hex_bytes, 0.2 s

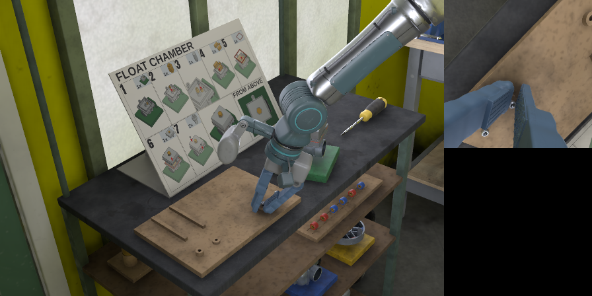R 31 717 940, -34 94 8, -91 -35 22, 8. Base. Camera 745, -3 52 85, 100 7 0

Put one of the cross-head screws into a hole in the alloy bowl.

7FD8067E9800800800E8E800800800
